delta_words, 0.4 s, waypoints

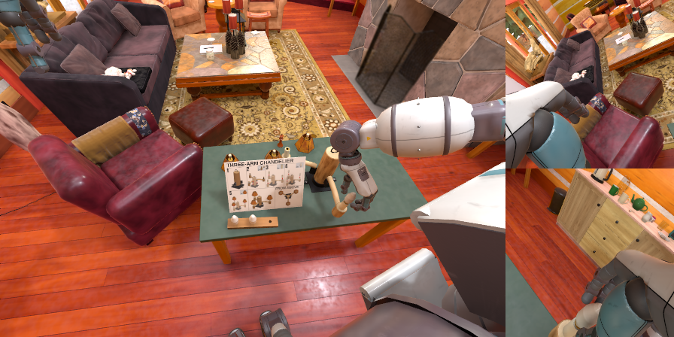R 361 656 351, 0 100 3, 48 2 -87, 36, tips 21 30 153, 34 86 155, 9 87 155. L -410 176 425, 0 100 0, 41 0 -91, 119, tips 22 14 152, 30 -130 154, 6 -130 154. Base. Camera 1510, 0 81 59, 100 0 0

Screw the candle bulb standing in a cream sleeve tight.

R up 1 near 2 ccw 52 tipright 2t500500500i500500500m500500500 L right 1 up 1 near 1 tipaway 0 B500500500
